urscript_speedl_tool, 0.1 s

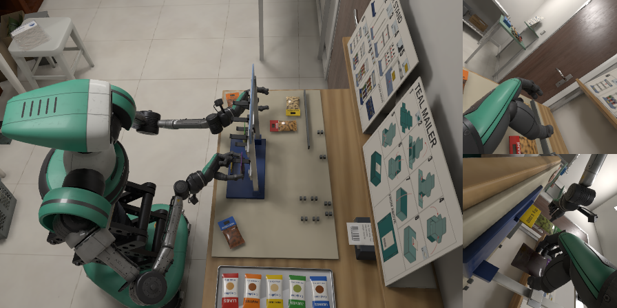R -55 1162 756, 100 2 -4, 4 2 100, 51, tips 15 11 124, 24 78 126, 6 78 126, -10 42 56, -22 41 51. L 47 1139 1053, 100 0 -4, -4 2 -100, 65, tips 15 -6 124, 24 -86 125, 6 -87 125, -10 -41 66, -21 -39 59. Base. Camera 2079, -6 82 57, 100 7 0

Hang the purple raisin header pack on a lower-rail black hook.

speedl(in_tool([-0.004, -0.003, 0.008, 0.00, 0.00, 0.00]), a=5) # right
rq_move(158) # right
set_thumb([0.000, 0.000, 0.000]) # right
set_index([0.000, 0.000, 0.000]) # right
set_middle([0.000, 0.000, 0.000]) # right
set_ring([0.000, 0.000, 0.000]) # right
set_little([0.000, 0.000, 0.000]) # right
speedl(in_tool([0.000, 0.000, 0.000, 0.00, 0.00, 0.00]), a=5) # left
rq_move(82) # left
set_thumb([0.000, 0.000, 0.000]) # left
set_index([0.000, 0.000, 0.000]) # left
set_middle([0.000, 0.000, 0.000]) # left
set_ring([0.000, 0.000, 0.000]) # left
set_little([0.000, 0.000, 0.000]) # left
set_base([0.000, 0.000, 0.00])
